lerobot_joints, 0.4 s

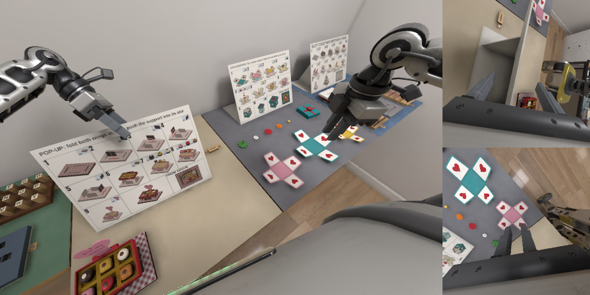R joints 89 100 -83 124 -86 95 -47, 290 -420 1060, 0 0 -100, -94 33 0, 20. L joints 81 27 -75 54 -65 100 136, 511 129 1049, -38 -49 -79, -86 -14 50, 85. Torso joints 485. Base. Head -20 50. Camera 112 -26 1354, 60 -22 -77, -34 -94 0
{"right_j1.pos": 89.3, "right_j2.pos": 99.6, "right_j3.pos": -83.1, "right_j4.pos": 123.6, "right_j5.pos": -86.5, "right_j6.pos": 95.1, "right_j7.pos": -46.7, "right_grip.pos": 18, "left_j1.pos": 80.7, "left_j2.pos": 26.6, "left_j3.pos": -75.1, "left_j4.pos": 54.0, "left_j5.pos": -65.2, "left_j6.pos": 100.3, "left_j7.pos": 136.4, "left_grip.pos": 78, "t1.pos": 485.1, "forward.pos": 0.0, "left.pos": 0.0, "turn_left.pos": 0.0, "pan.pos": -19.9, "tilt.pos": 50.1}

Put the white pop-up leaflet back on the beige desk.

{"right_j1.pos": 89.3, "right_j2.pos": 99.6, "right_j3.pos": -83.1, "right_j4.pos": 123.6, "right_j5.pos": -86.5, "right_j6.pos": 95.1, "right_j7.pos": -46.6, "right_grip.pos": 18, "left_j1.pos": 85.8, "left_j2.pos": 27.0, "left_j3.pos": -73.7, "left_j4.pos": 54.7, "left_j5.pos": -62.9, "left_j6.pos": 104.6, "left_j7.pos": 140.5, "left_grip.pos": 78, "t1.pos": 485.1, "forward.pos": 0.0, "left.pos": 0.0, "turn_left.pos": 0.0, "pan.pos": -19.7, "tilt.pos": 50.1}
